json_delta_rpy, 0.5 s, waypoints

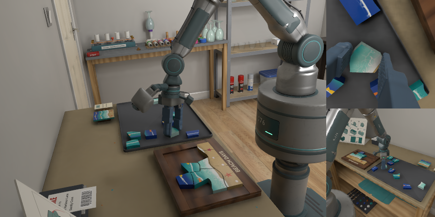R 601 14 28, 17 10 -98, 82 55 19, 47. Base. Camera 856 877 515, -25 -88 -40, -95 30 -8

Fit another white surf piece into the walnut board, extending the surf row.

{"arm": {"position": {"x": -7.4, "y": 35.2, "z": 37.5}, "rotation": {"roll": 0.3, "pitch": 0.4, "yaw": 17.8}, "grip": 0.47}}
